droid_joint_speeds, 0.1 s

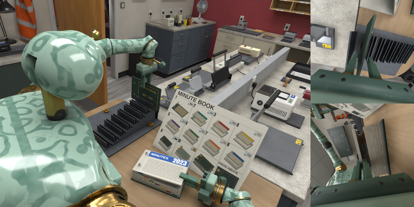R joints 76 32 -108 67 -26 86 -58, 440 -60 69, -37 92 -8, 4 -7 -100, 6. L joints 116 40 -119 51 -103 108 -105, 589 414 220, 0 0 -100, -98 -21 0, 32. Torso joints 369. Base. Camera -22 -406 715, 55 66 -51, 79 -60 8

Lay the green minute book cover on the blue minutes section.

[-0.03, -0.02, 0.02, -0.01, 0.01, 0.02, -0.02, 0.81, -0.04, -0.05, 0.00, -0.10, 0.01, 0.00, -0.04, 1.00, 0.000, 0.000, 0.000, 0.00]
